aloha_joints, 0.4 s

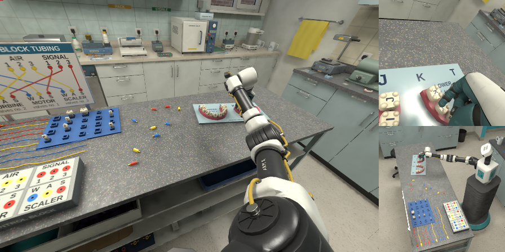R joints 40 66 57 25 -80 52, 383 -805 968, 7 1 -100, 11 -99 0, 20, tips 15 22 124, 15 71 126, 6 43 72, -10 41 63, -22 40 57. Torso joints 276. Base. Head -46 35. Camera 97 -70 1385, 51 -58 -63, -71 -70 6
[0.691, 1.147, 1.002, 0.434, -1.404, 0.910, 0.21, 0.015, 0.022, 0.124, 0.015, 0.071, 0.126, 0.006, 0.043, 0.072, -0.010, 0.041, 0.063, -0.022, 0.040, 0.057, 0.276, 0.000, 0.000, 0.000, -0.799, 0.618]

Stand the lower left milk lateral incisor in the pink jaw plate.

[0.791, 0.981, 1.130, 0.296, -1.522, 0.833, 0.20, 0.015, 0.023, 0.124, 0.015, 0.071, 0.126, 0.006, 0.044, 0.074, -0.010, 0.041, 0.066, -0.022, 0.040, 0.058, 0.276, 0.000, 0.000, 0.000, -0.799, 0.618]
